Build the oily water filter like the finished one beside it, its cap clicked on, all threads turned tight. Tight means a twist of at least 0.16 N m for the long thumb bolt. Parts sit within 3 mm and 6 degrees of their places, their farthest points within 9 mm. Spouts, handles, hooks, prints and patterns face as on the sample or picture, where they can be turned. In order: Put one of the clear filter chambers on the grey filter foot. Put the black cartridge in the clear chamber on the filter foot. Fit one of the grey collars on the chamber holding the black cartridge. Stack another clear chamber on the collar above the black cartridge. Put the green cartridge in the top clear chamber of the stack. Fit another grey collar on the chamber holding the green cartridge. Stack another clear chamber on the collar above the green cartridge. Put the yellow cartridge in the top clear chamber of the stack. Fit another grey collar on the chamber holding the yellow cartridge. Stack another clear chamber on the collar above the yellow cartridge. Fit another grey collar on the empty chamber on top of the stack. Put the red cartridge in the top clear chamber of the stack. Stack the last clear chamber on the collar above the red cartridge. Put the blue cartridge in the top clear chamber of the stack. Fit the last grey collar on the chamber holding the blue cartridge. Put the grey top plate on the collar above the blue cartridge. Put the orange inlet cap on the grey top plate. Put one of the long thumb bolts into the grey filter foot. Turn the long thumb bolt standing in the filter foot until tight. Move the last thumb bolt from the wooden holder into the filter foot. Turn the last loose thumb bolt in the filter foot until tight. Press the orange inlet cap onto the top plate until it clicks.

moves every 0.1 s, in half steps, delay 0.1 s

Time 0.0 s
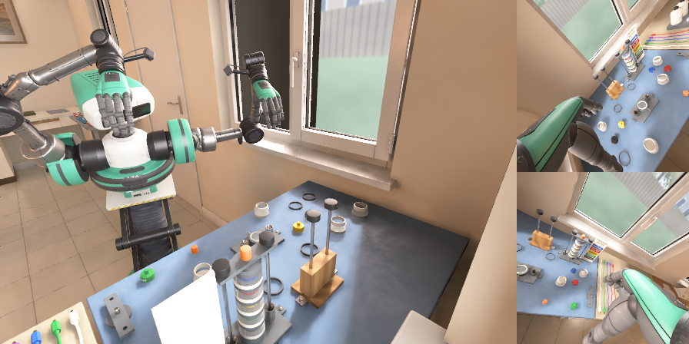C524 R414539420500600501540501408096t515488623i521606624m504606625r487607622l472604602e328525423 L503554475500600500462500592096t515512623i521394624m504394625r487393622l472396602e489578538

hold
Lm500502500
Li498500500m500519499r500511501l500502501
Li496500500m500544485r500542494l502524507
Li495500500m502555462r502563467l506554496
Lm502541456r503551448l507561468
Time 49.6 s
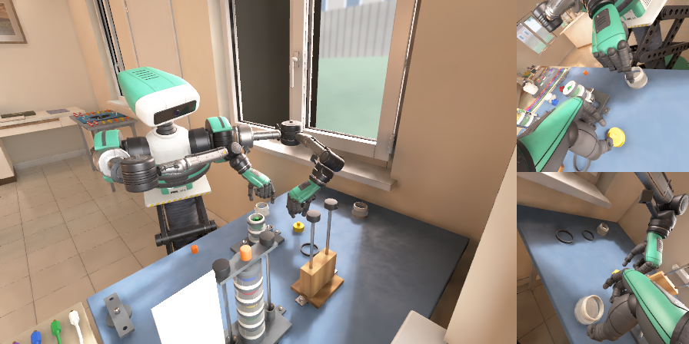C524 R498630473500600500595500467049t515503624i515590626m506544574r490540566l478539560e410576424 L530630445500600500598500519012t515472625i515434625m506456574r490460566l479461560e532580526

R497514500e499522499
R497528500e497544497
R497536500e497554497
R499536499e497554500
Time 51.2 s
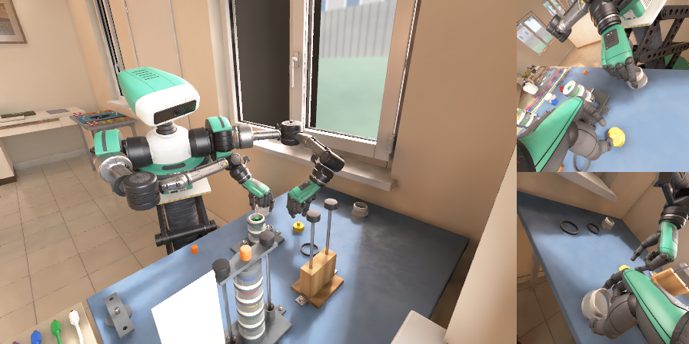C524 R498640473500600500595500469034t515513624i515581625m506544569r491540561l479539556e409590423 L530630445500600500598500519012t515472625i515434625m506456574r490460566l479461560e532579526

R500496500
R500488500m500500497r500501497l500501498
R500474500
R499444490m500500497r499501498l500501498
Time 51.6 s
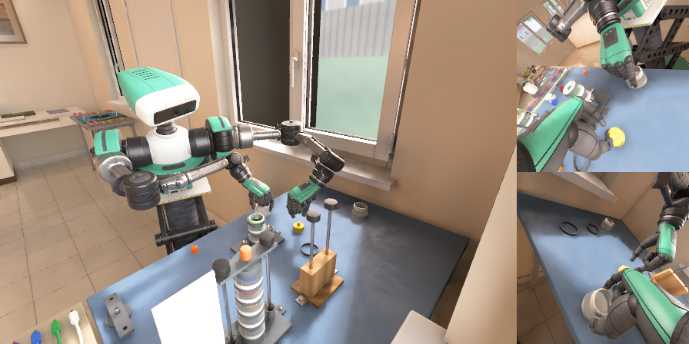C524 R498638473500600500595500469034t515513624i515581625m506544566r491540558l479540553e409590423 L530630445500600500598500519012t515472625i515434625m506456574r490460566l479461560e532579526

R497416473500502500500e489450485
R494414440500504500500e474418472
R493426413500506500500m500501499r500501499l500501499e459412464
R493438398500508500500e449420465
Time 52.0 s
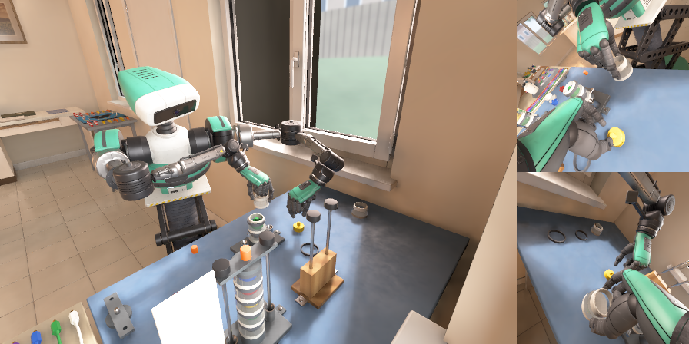C524 R497623464500600500594500467034t515513624i515581625m506544563r490541557l479541552e407580420 L530630445500600500598500519012t515472625i515434625m506456574r490460566l479461560e532579526

R493440395500508500500e452444471
R493440395500508500500r500502499e456452478
R491442396500508500500e455458481
R493444401500508500500e462466486
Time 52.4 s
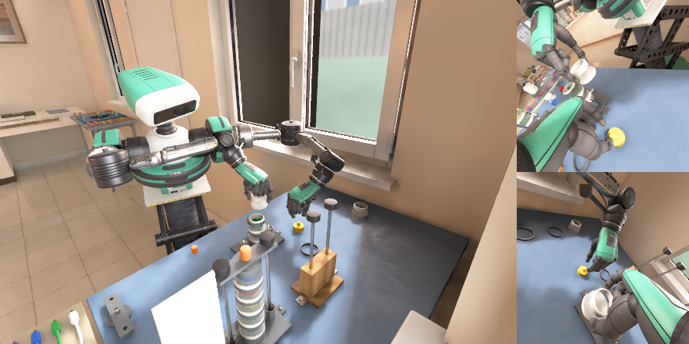C524 R496611443500600500592500462035t515513624i515581625m506545563r490543556l478542551e397567414 L530630445500600500598500519012t515472625i515434625m506456574r490460566l479461560e532579526

R494452411500508500500e469484487
R495474436e481496491
R497496465
R498506486500502500500
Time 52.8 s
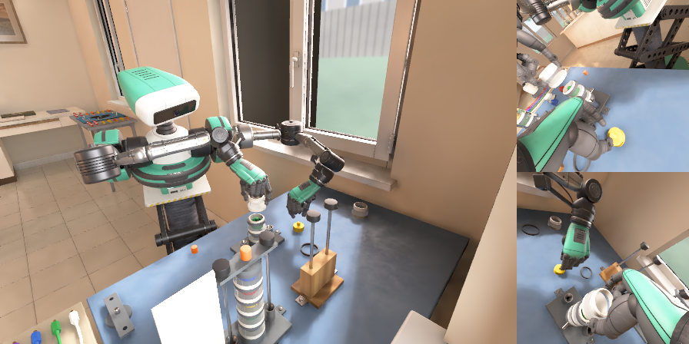C524 R495604427500600500591500458035t515513624i515581625m506545563r490543555l478542551e390563412 L530630445500600500598500519012t515472625i515434625m506456574r490460566l479461560e532579526

hold
hold
hold
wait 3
R499514501 L501516499
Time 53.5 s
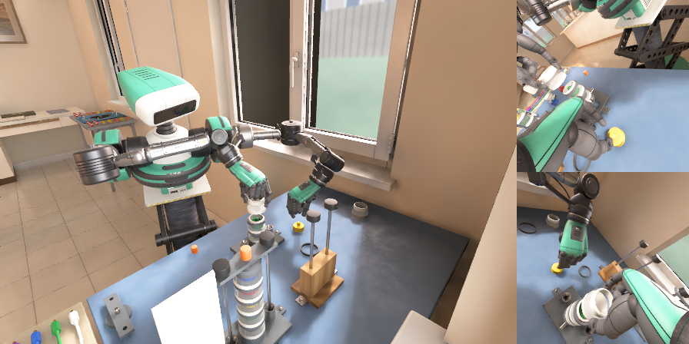C524 R495604426500600500590500457035t515513624i515581625m506545563r490543556l478542551e390563411 L530630445500600500598500519012t515472625i515434625m506456574r490460566l479461560e532579526

R497530503 L503532497
R496540501 L501538499
R497536500 L500532500t500496500i500503500
R499526501 L499518501500498500500t500493500i500505500
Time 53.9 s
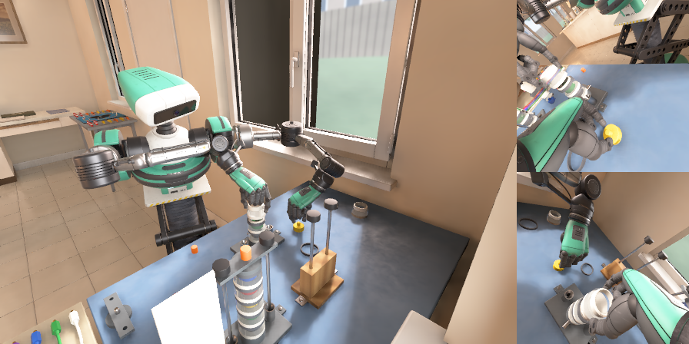C524 R494611426500600500590500457035t515513624i515581625m506545563r490543556l478542551e390566410 L531636445500600500598500519012t515472625i515434625m506456574r490460566l479461560e533580525

R499518501 Li500505500
R500510500 Lt500495500i501505500
L500498500500498500500t500495500i501505500
Lt500498499i500503499
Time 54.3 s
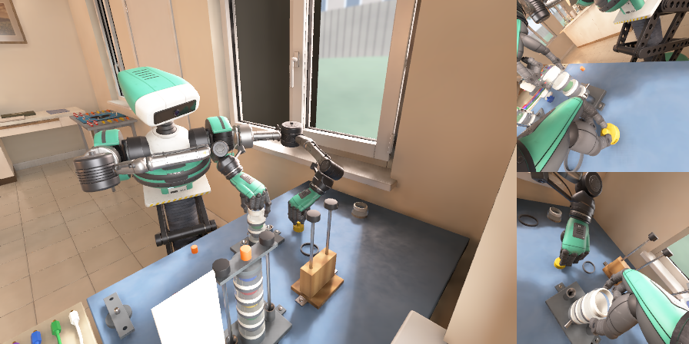C524 R494614426500600500590500457035t515513624i515581625m506545563r490543556l478542551e389568410 L530637445500600500598500520002t515466625i516440626m506456574r490460566l479461560e533581525

L500500500500498500500t501494498i501506498m500500498r500500498l500500499
L500500500t501491497i501509497m501500497r500500497l501500497
Lr500500497
Lm500500497r500500497l501499497
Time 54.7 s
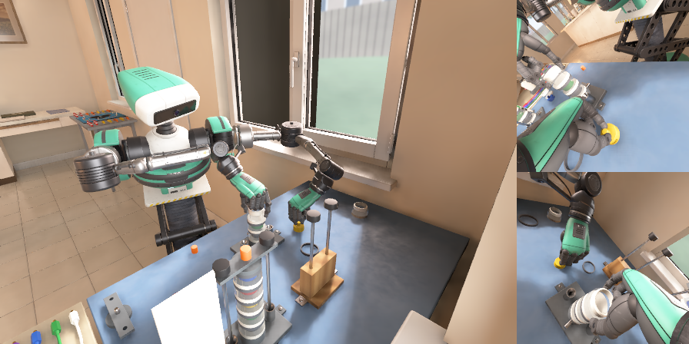C524 R494614426500600500590500457035t515513624i515581625m506545563r490543555l478542551e390568410 L531637445500600500598500521000t515464624i516442625m506456573r490460565l479461558e533581525

Lm500500497r500500497l501500497
Rt500508500i501492500 L500498500t500491497m500500497r500500497l500500498
R500502500500498500500t500503500i500497500 L500488500t501490497m500500497r500500497l500500498
Rt500499500i500501500 L500474500i502509497m500500497r500500497l500500498
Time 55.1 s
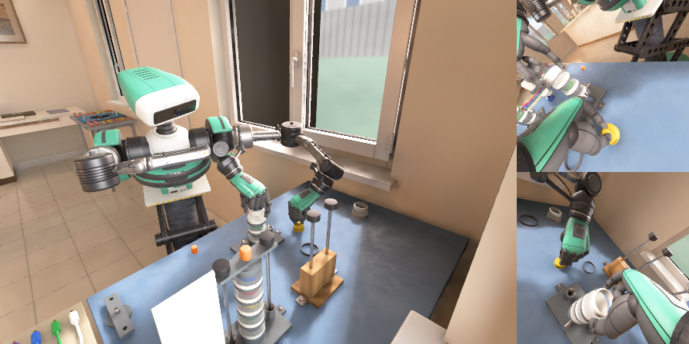C524 R494614426500600500590500457035t515513624i515581625m506545563r490543555l478542551e390568410 L531637445500600500598500521000t515464624i516442625m506456569r490460560l479461555e532581525

Rt500499500i500501500 L499440499m500500497l500499498
Rt500498500i500502500 L497410497500494500500
Rt500498500i500502500 L485394490500472500500i501509497m500500497r500499498l500499499
R497494500t500497500i500503500 L469398485500448500500
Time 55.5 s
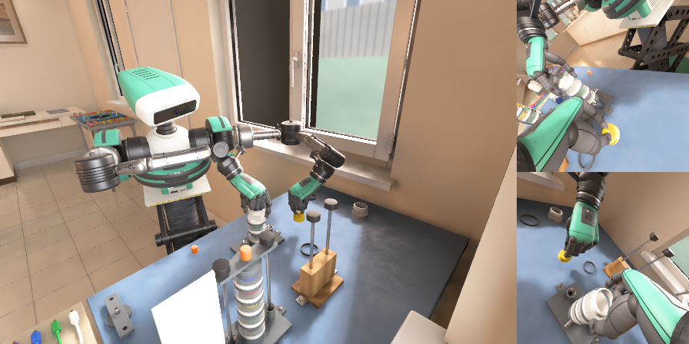C524 R494614426500600500591500458038t515511624i515583625m506545563r490543556l478542551e389568410 L530623444500600500597500524000t515464624i517442625m507456566r490460558l479460552e532579526

R492474491t500492500i500507500m500499504r500498504l500500502 L457418477500426500500
R484456477m500500506l500499503 L451440474501414501500m500499498r499499499l500499499
R468472445500502500500m500500506r500498507l501498506e462488486 L447456472501410501500
R451502415500504500500m500500506r500500504e440502476 L446464471499408501500
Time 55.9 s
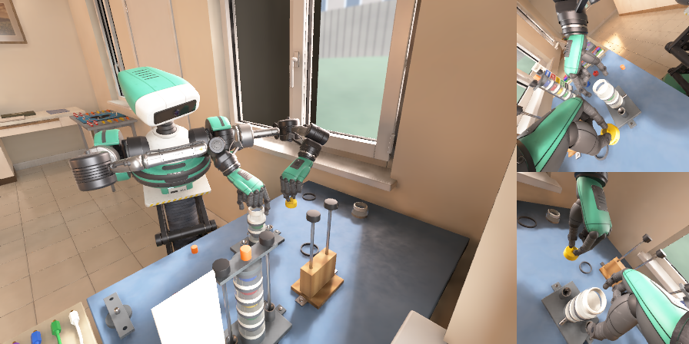C524 R492609423500600500591500458048t515504624i514590625m506544567r490541559l478541553e388567409 L522608440500600501571499570000t515464624i516442625m507455563r490459556l478459551e531578534

R440522397500504500500m500499505r500500503l500500503 L446470471499408501500r500498499
R436526396500504500500m500499504r500500502l500500502 L446470471499410501500
R437528397500504500500l500500502 L447472472500410503500
R439528399500504500500m500500501r500500502 L446472471500408503500
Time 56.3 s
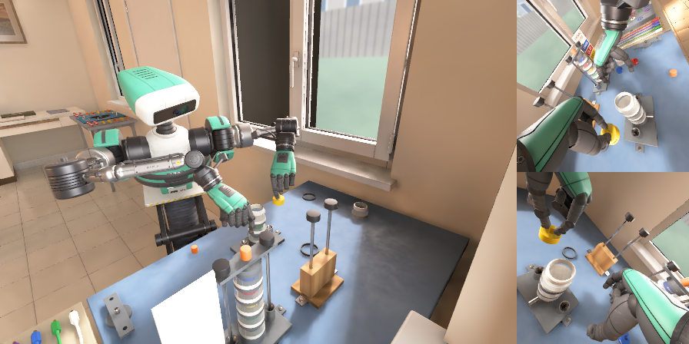C524 R480613402500600500589500455049t515503624i514591625m506543573r490541563l478540558e374569404 L511602434501600500514500599000t515464624i516442625m507454562r490457556l478458551e530578538

R440528397500504500500e447520489 L447474470501408501500e513466423
R440528397499506501500r500500502l500499501e451514494 L447474470501408501500
R440526397r500499501e455516495 L453474473500412500500
R439526399500504500500e462520497 L456478476500420500500
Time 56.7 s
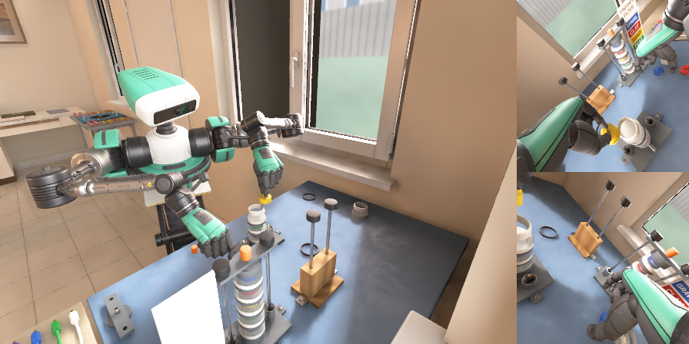C524 R468619380500600500588500452049t515503624i514591625m506544574r490541566l478539559e362574402 L500596428500600500451500587000t515464624i516442625m507454562r490457556l478458551e532571524

R437528397500504500500e466522499 L468494483503442500500
R440524397500506500500e473518500 L481506491503468500500
R443526403e483520499 L493512498500486500500
R450524413500504500500e492518500
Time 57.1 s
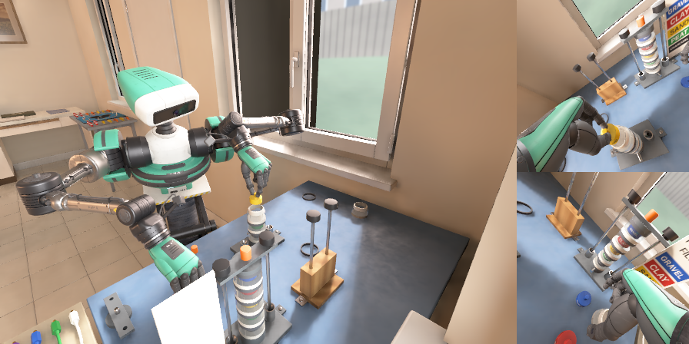C524 R455625359500600501586500450049t515503624i514591625m506544574r490540566l478539560e355578401 L494595425500600500424500565000t515464624i516442625m507454562r490457556l478458551e530564506

R464524441
R480524470
R493516490
hold
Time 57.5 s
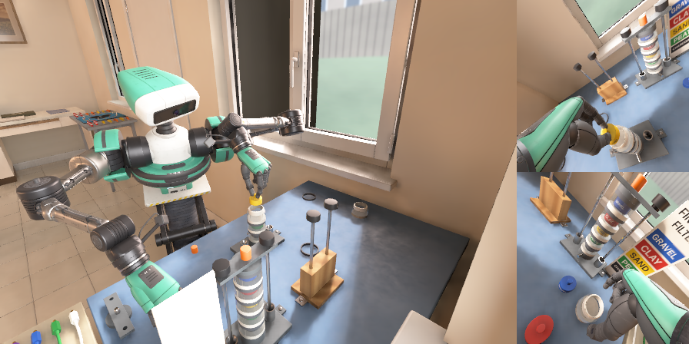C524 R449630348500600501586500449049t515503624i514591625m506544574r490540566l478539560e354581402 L494596425500600499423501564000t515464624i516442625m507454562r490457556l478458551e530564506

hold
L500498500
hold
hold
R500500500
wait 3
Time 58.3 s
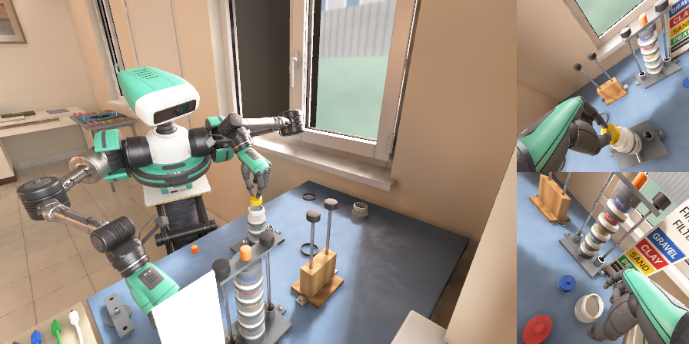C524 R449630348500600500586500449049t515503624i514591625m506544574r490540566l478539560e354582402 L494596425500600499423501564000t515464624i516442625m507454562r490457556l478458551e530564506

L499514501501500501500
L499528501501502501500
L499532501
L499530501
L499528501
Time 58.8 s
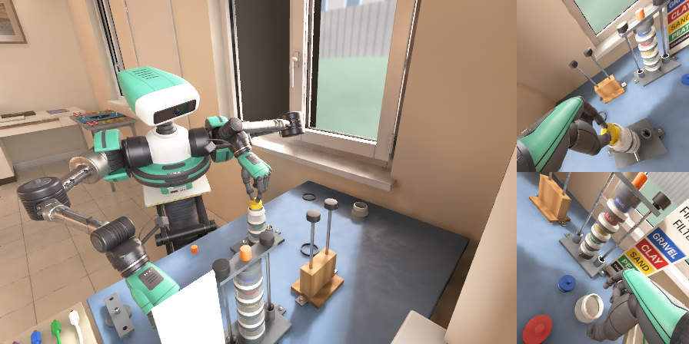C524 R449630348500600500586500449049t515503624i514591625m506544574r490540566l478539560e354582402 L494600425500600500424500565000t515464624i516442625m507454562r490457556l478458551e530566506

L500526503
L500522503
L500518500
L500510500
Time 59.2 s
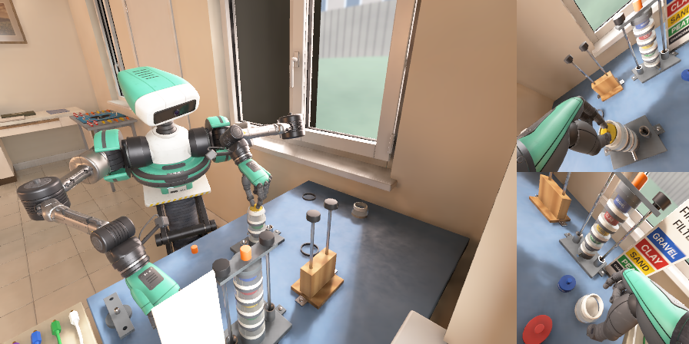C524 R449630348500600500586500449049t515503624i514591625m506544574r490540566l478539560e354582402 L494606425500600500424500565000t515464624i516442625m507454562r490457556l478458551e531568507

hold
hold
hold
L500500500t501495499i501505499
Lt500499500i500501500
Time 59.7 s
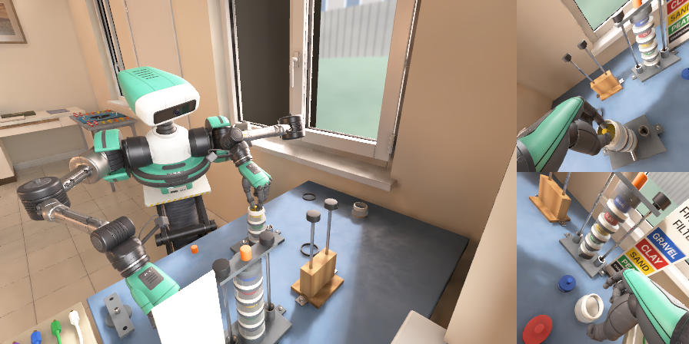C524 R449630348500600500586500449049t515503624i514591625m506544574r490540566l478539560e354582402 L494607425500600500424500565000t515464624i516442625m507454562r490457556l478458551e531568507

Lt500501500i500499500
Lt500502500i500499500
Lt500502500i500498500
Lt500502500
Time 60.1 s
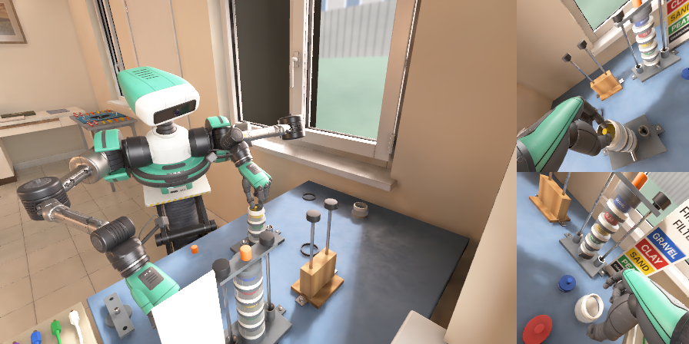C524 R449630348500600500586500449049t515503624i514591625m506544574r490540566l478539560e354582402 L494607425500600500424500565003t515466624i516440626m507455562r490457556l478458551e531568507

Lt500502500i499497500
L500494500
L507476499500504500500t500510500i499490500m500500502r500501502l500501501
L523460495500512500500t500518500i499483499m500503505r500502506l501502505
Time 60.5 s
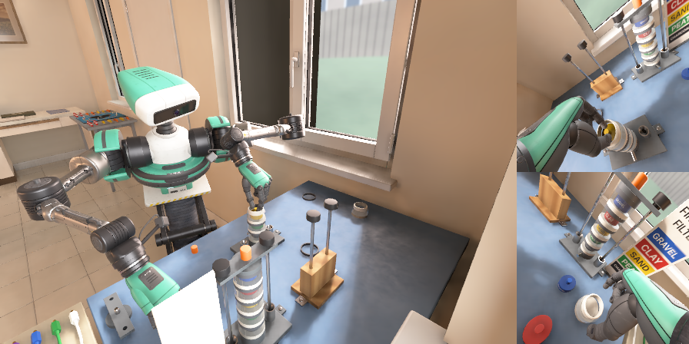C524 R449630348500600500586500449049t515503624i514591625m506544574r490540566l478539560e354582402 L494607425500600500424500565005t515467624i516438626m507455562r490457556l478458551e531568507

L558476490499532499500t500518500i499483500m500502508r500501504l500501504
L591506484499550499500t500517500i500484500m500500506r500501507l500501503
L610528480500558500500t500516500i500485500m500500506l500500502
L613534480497558500500m500500504r500501505
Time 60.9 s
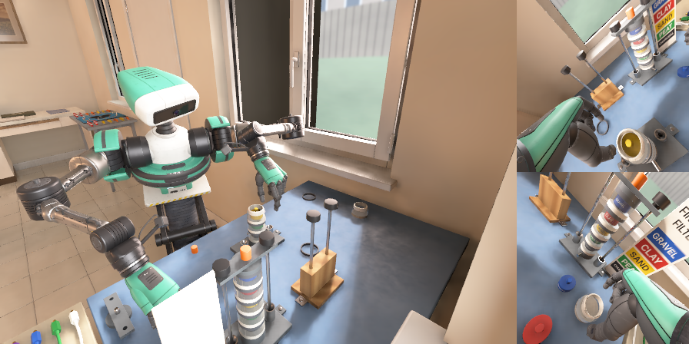C524 R449630348500600500586500449049t515503624i514591625m506544574r490540566l478539560e354582402 L508604422500600501443499582036t515488624i515418625m507456570r490459562l478460555e532571516

L607540480496556498500m500500503r500500502l501500502
L598550483496552498500r500500501
L580564486499542499500l500500502
L563578491499532499500l500500502
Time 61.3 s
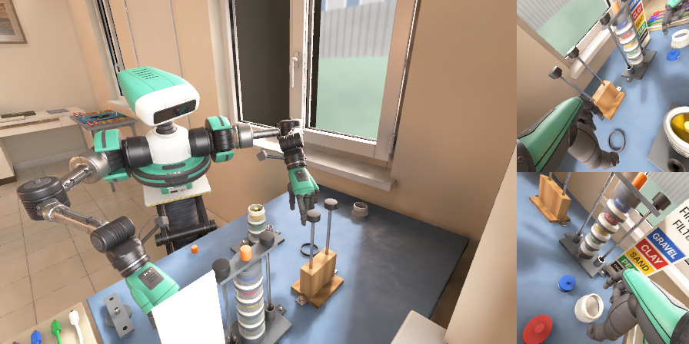C524 R449630348500600500586500449049t515503624i514591625m506544574r490540566l478539560e354582402 L528613418500600500478500598049t515497624i515410625m507456574r490459566l479460557e532577526

L538586494499520499500
L520582498499510499500
L506564500e501502499
L501544501e500498497
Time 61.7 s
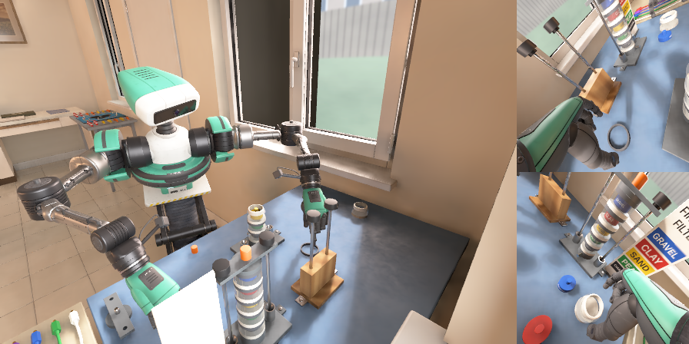C524 R449630348500600500586500449049t515503624i514591625m506544574r490540566l478539560e354582402 L535630417500600500491500600049t515497624i515410625m507456574r490459566l478460559e532580526

L500520500e500502500
hold
hold
hold
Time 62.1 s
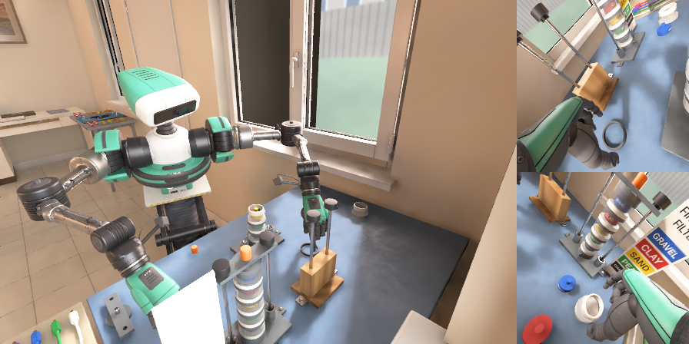C524 R449630348500600500586500449049t515503624i514591625m506544574r490540566l478539560e354582401 L536634417500600500491500600049t515497624i515410625m507456574r490459566l478460559e532580526

hold
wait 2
L500520500
L500540500
L500546500
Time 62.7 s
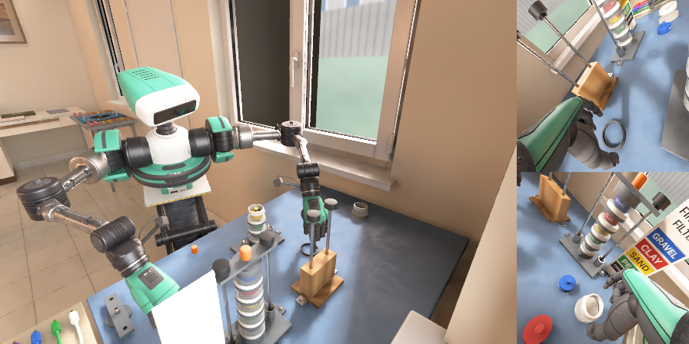C524 R449630348500600500586500449049t515503624i514591625m506544574r490540566l478539560e354582401 L536637417501600500491500600049t515497624i515410625m507456574r490459566l478460559e532580526

L500536500t500497500i500504500
L500520500t500491500i500510500
Lt500496500i500502500
L499504501500498500500t500493500i500506500
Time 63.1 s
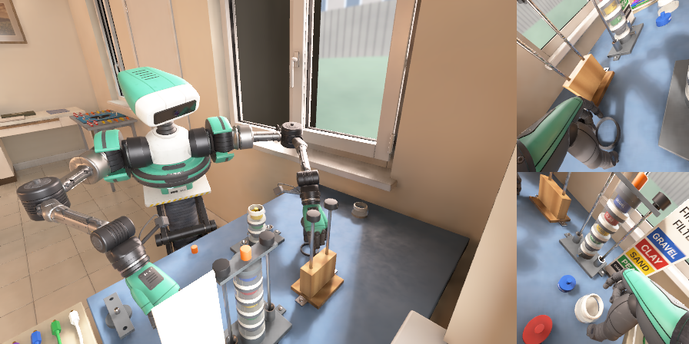C524 R449630348500600500586500449049t515503624i514591625m506544574r490540566l478539560e354582401 L536642416500600500491500600043t515494624i515416625m507456574r490459566l478460559e533581525

Lt501489500i501510500m500500497r500500497l500500498
R500500500 Lt501488500i501511500l501500497
Lt501488500i501510500m500500497r500500497
L500504503501498501500t501489499i501509499m500500497r500500497l501499498
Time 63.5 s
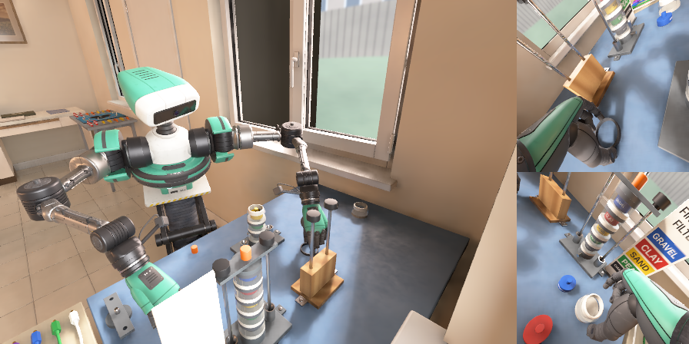C524 R449630348500600500586500449049t515503624i514591625m506544574r490540566l478539560e354582401 L536642416501600500490500600037t515490624i515420625m507456571r490459564l479460558e533581525

Lm500500497r500500497l500500498
Lt501489499i501510499m500500497l500500498
L500504503500500500500m500500497r500500497l500500498
hold
L500502500m500500497r500499497l500499498
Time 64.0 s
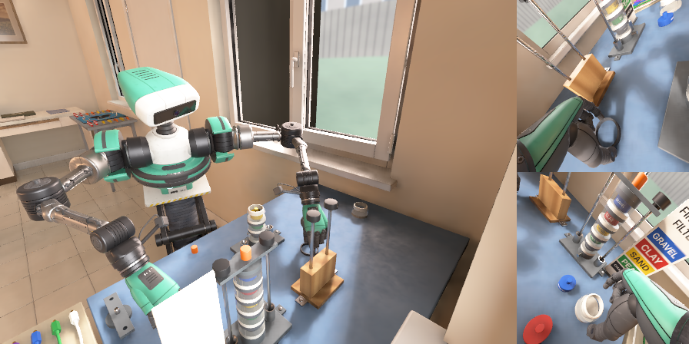C524 R449630348500600500586500449049t515503624i514591625m506544574r490540566l478539560e354582401 L536642416500600500489500599035t515488624i515420625m507456567r490460560l479460554e533581525

L500492500
L500476500
L500436500m500499498r499499499l500499498
L496400501
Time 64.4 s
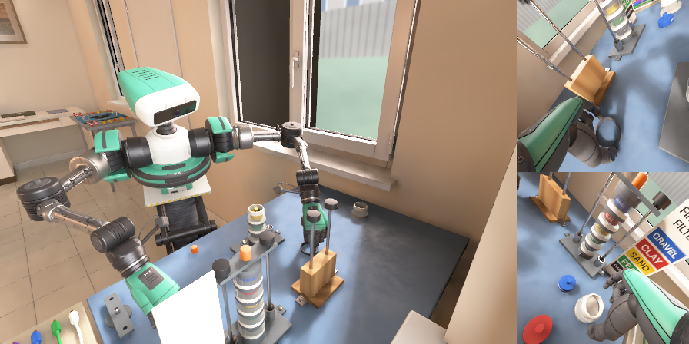C524 R449630348500600500586500449049t515503624i514591625m506544574r490540566l478539560e354582401 L536641416500600500489500599035t515488624i515420625m507456564r490459557l478459552e533581525

L474384505
L450392511r500499499
L424408515500502500500
L406426519
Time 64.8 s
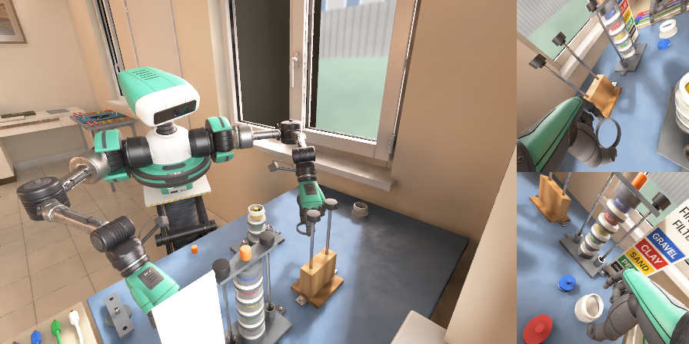C524 R449630348500600500586500449049t515503624i514591625m506544574r490540566l478539560e354582401 L531620418500600500489500599036t515488624i515420625m507455563r490458556l478458551e532578527

L394438521501502501500e501480499
L390444523501502501500
L393446523
L402456520501502501500
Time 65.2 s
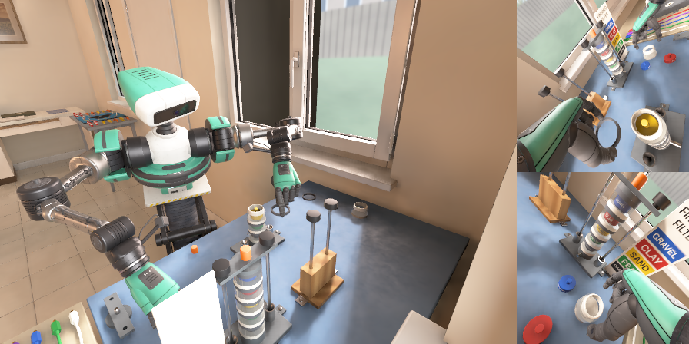C524 R449630348500600500586500449049t515503624i514591625m506544574r490540566l478539560e354582401 L510606422500600499490501600036t515488624i515420625m507455563r490457556l478458550e532575527

L430476513
L459498508501502501500
hold
L496502501
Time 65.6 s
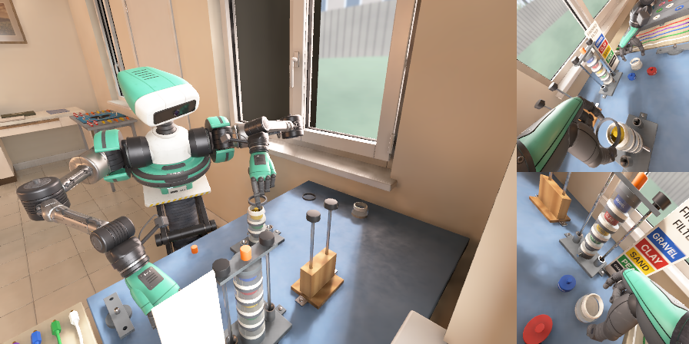C524 R449630348500600500586500449049t515503624i514591625m506544574r490540566l478539560e354582401 L495600425500600500491500600036t515488624i515420625m507455563r490457556l478458550e532573523

hold
hold
hold
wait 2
R500514500 L499516499
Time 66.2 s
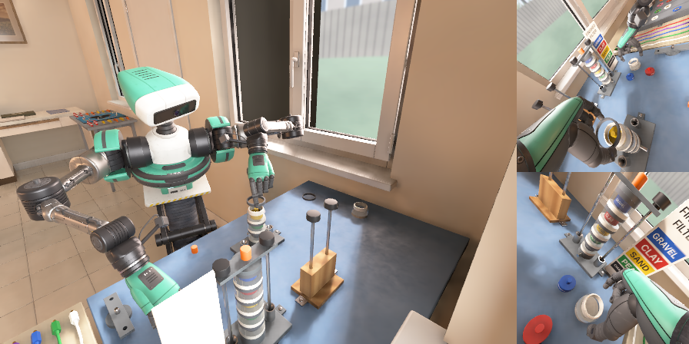C524 R449630348500600500586500449049t515503624i514591625m506544574r490540566l478539560e354582401 L495601425500600500491500600036t515488624i515420625m507455563r490457556l478458550e532573523

R500528500 L497530497
R501538499 L497534497
R501538499 L499528499
R500532500 L499522501
